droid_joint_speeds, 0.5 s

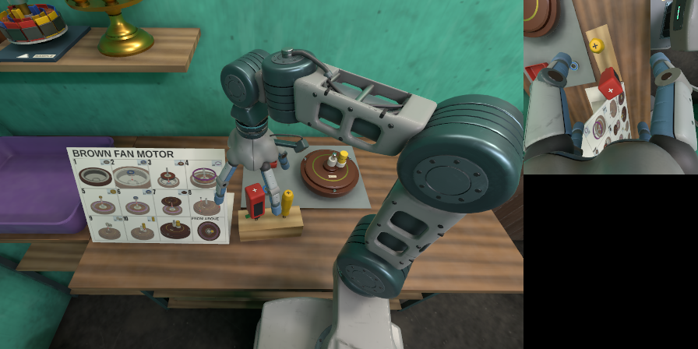R joints 2 -63 -6 107 0 79 -72, 371 253 1085, 0 1 -100, -68 74 0, 160, tips 0 -93 157, 93 0 157, 0 92 157, -92 0 158. Torso joints 589. Base. Head 9 51. Camera 15 175 1556, 62 10 -78, 16 -99 0

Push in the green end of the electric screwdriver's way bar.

[-0.23, 0.00, -0.21, 0.05, -0.01, 0.16, 1.24, 0.00, 0.000, 0.000, 0.000, 0.000, 0.000, 0.000, 0.000, 0.000, 0.000, 0.000, 0.000, 0.000, 0.000, 0.000, 0.000, 0.000, 0.00, 0.00]
